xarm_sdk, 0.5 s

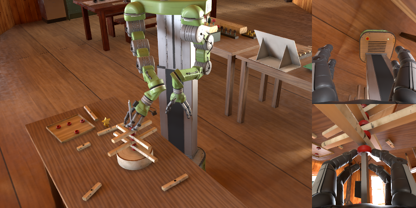R 664 78 223, 44 -47 -77, 73 69 0, 27, tips 18 -20 147, 18 23 147, -18 17 146, -18 -18 147. L 252 173 90, 0 0 -100, 0 -100 0, 126, tips 18 74 147, 18 -74 147, -18 -74 147, -18 74 147. Base. Camera 1846 910 1131, -76 -43 -48, -46 89 -6
right.set_servo_cartesian([664.2, 78.1, 222.6, -179.9, 40.1, 133.5])
right.set_gripper_position(180)
right.move_thumb(18.2, -20.0, 147.0)
right.move_index(18.4, 22.8, 147.2)
right.move_middle(-18.4, 17.1, 146.1)
right.move_ring(-18.4, -18.2, 146.6)
left.set_servo_cartesian([252.0, 173.4, 89.9, 179.9, 0.1, 0.0])
left.set_gripper_position(850)
left.move_thumb(18.4, 74.0, 146.6)
left.move_index(18.4, -74.1, 146.5)
left.move_middle(-18.4, -74.1, 146.5)
left.move_ring(-18.4, 74.1, 146.5)
base.move(0.0, 0.0, 0.0)

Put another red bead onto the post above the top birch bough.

right.set_servo_cartesian([663.9, 77.9, 217.4, -180.1, 39.9, 133.6])
right.set_gripper_position(161)
right.move_thumb(18.2, -18.7, 146.7)
right.move_index(18.4, 20.8, 146.7)
right.move_middle(-18.4, 17.4, 146.2)
right.move_ring(-18.4, -18.5, 146.7)
left.set_servo_cartesian([252.0, 173.4, 89.8, 180.0, 0.1, 0.0])
base.move(-0.1, 0.0, 0.0)
